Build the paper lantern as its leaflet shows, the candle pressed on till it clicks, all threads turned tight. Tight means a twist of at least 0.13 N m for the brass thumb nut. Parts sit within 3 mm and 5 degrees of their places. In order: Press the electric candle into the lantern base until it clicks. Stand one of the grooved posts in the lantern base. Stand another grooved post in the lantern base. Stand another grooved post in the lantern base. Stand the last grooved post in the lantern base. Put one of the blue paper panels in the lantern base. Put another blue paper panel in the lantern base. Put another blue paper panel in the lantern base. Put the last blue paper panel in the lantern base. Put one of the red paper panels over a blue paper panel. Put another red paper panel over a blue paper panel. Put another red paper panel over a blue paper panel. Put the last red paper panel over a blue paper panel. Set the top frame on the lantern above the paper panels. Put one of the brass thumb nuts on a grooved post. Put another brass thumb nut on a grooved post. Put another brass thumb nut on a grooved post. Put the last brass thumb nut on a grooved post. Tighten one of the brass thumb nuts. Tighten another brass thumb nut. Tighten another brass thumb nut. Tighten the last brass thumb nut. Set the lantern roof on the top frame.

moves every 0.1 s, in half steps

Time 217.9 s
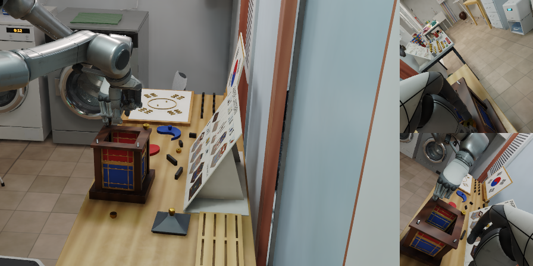C524 R456631567500600500526500597026t515521622i517580623m507547580r489543571e392576479 L436657622500600500508500600004t516464634i517437635m507451568r489454560e399631720

Lt505461480
Lt505461480
Lt505461480
Lt505461480
L498502500t505461480
Lt505461480
Lt505461480
Lt505461480
Lt505461480
Lt505461480
Lt505461480
Lt505461480
Lt505462481i507534482
R498500490 Lt502481493i503517493
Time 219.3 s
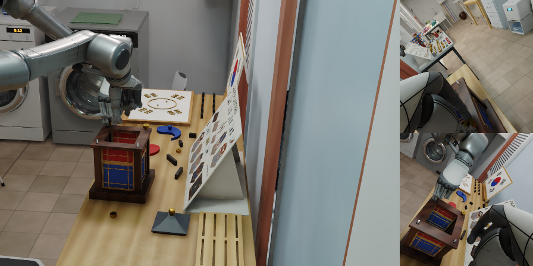C524 R456631567500600500525500597026t515521622i517580623m507547580r489543571e392576479 L436657622500600500508500600004t516464634i517437635m507451568r489454560e399631720

R495500474 Lt500501500i500501500
R492502450 Li500499500
R490502426
R490502412 Lt500499500i500499500
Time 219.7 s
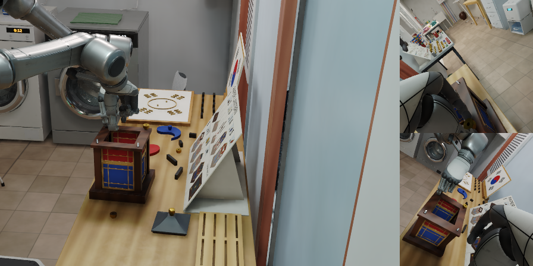C524 R455631557500600500526500597026t515521622i517580623m507547580r489543571e386574474 L436657622500600500508500600007t516466634i517435635m507451568r489454560e399631719

R487500407 Lt500500499i500499500
R487502405 Lt499505500i499495500m500500501r500501501
R489502404 Lt499506500i499493500m500502504r500502505
R489502406 L498490500i499495500m500503506r500502508
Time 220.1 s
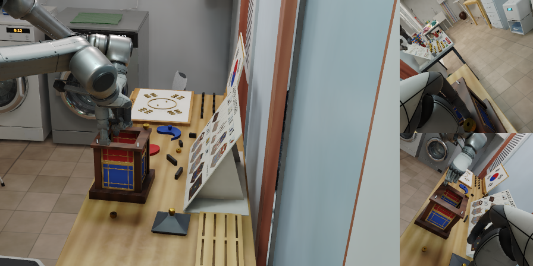C524 R453631533501600500526499597026t515521622i517580623m507547580r489543571e374570468 L436657622500600500508500600014t515471634i516429635m507452570r489455563e399631719

R488502410e465478486 L498472502t500501500i500498500m499501505r500502508
R488500426 L515466515500496500500m499500503r500501506
R493500448 L540470536500490500500m500500502
R497500470 L561482555500484500500m500500502r500500502
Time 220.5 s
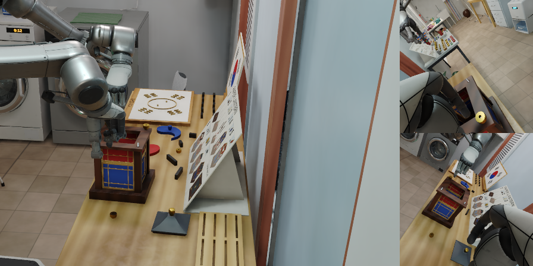C524 R452631519501600500526499597026t515521622i517580623m507547580r489543571e368567465 L440651626500600500504500600015t515471634i516428635m507453574r489457570e401627722

L573494567500480500500m500500502
L578504570500478500500m500500502
L575514568500478500500m500500502
L573528567500480500500m500500502
